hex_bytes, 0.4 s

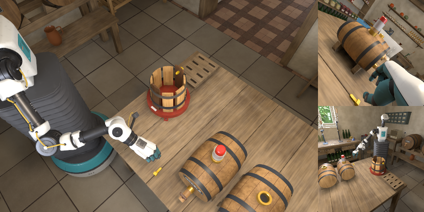R -74 1001 344, 23 96 -15, 86 -27 -43, 18, tips 15 24 124, 15 70 126, 6 44 74, -10 40 66, -21 39 60. Base. Camera 1909, -4 85 52, 100 5 0

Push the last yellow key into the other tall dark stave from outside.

73B82C9A88BCAEF9BAD1A800800800800800800800800800800800800800800800800800800
